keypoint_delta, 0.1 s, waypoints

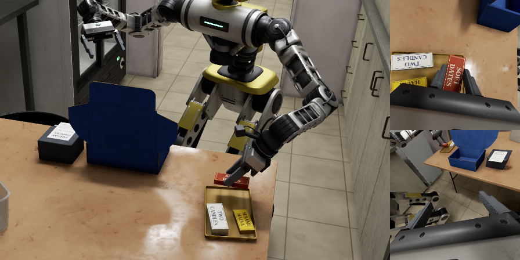R -273 681 1796, 45 53 -72, -86 3 -52, 110. L 147 792 1197, -58 81 11, 19 0 98, 39. Base. Camera 1518, 3 48 88, 100 -6 0

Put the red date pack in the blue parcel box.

R500500500 L479472537493501482508502489 B500500500
